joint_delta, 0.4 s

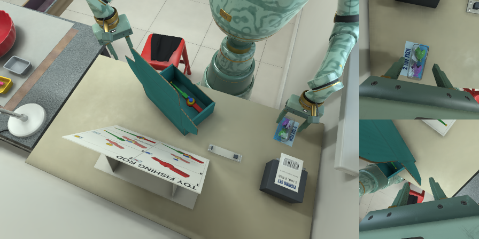R joints 56 13 -42 76 99 -135 16, 529 -116 1024, 0 12 -99, 96 -27 -4, 51. L joints -38 9 31 123 50 -87 29, 175 436 840, 25 11 -96, 40 -92 0, 72. Torso joints 437. Base. Camera 670 422 1581, -22 -34 -92, -78 62 -4

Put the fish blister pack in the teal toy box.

L513492482432457574459500 B500500500
